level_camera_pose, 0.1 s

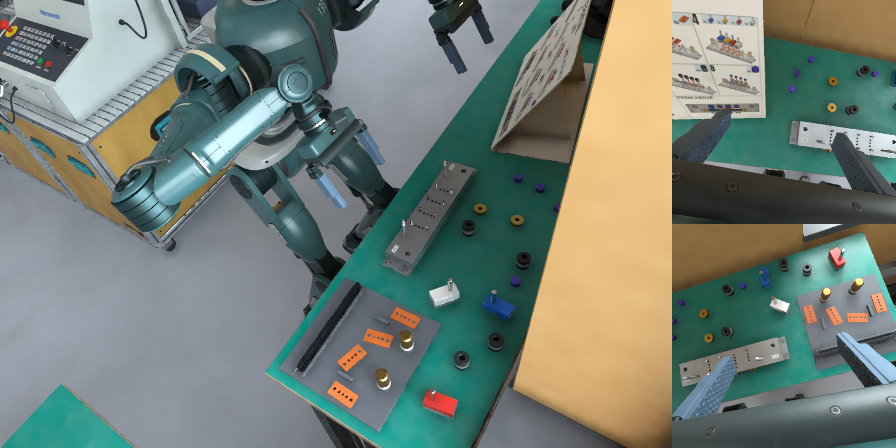R -72 659 642, 41 85 -31, -61 0 -79, 110. L 192 660 984, 41 86 -31, -61 0 -79, 110. Base. Camera 961, -13 76 63, 99 17 0
R482665410541585469439500421110 L548665496541586469439500421110 B500500500

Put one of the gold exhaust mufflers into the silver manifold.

B524469523
